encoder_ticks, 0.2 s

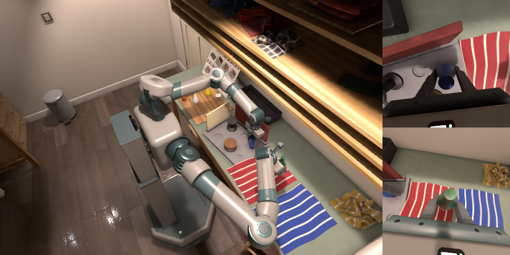R joints 67 79 -67 136 58 -75 60, 539 -401 171, 55 -1 -83, -2 -100 0, 47. L joints 92 -2 -107 82 94 -74 82, 569 -130 57, 0 0 -100, -2 -100 0, 56. Torso joints 647. Base. Camera -90 -838 1318, 23 62 -75, 88 -46 -11
2809,2949,1287,3594,2713,1192,2731,47,3098,2021,834,2986,3122,1211,2986,56,647,0,0,2048

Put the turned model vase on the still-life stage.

2809,2950,1287,3594,2714,1192,2731,41,3094,2021,832,2984,3119,1213,2986,50,648,0,0,2048
